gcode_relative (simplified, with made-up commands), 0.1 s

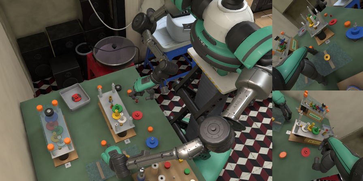R 332 -55 94, 1 2 -100, 91 -42 0, 16, tips 17 25 106, 17 69 107, 6 43 74, -10 40 66, -21 39 59. L 539 149 20, -1 0 -100, -1 100 0, 96, tips 15 12 123, 24 -105 124, 6 -106 125, -10 -40 66, -21 -39 60. Base. Camera 664 627 1085, -26 -58 -77, -91 41 0

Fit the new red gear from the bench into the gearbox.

T1 G91 G1 X4.6 Y1.4 Z-9.4 A0.1 B0.0 C-4.2 S15.5
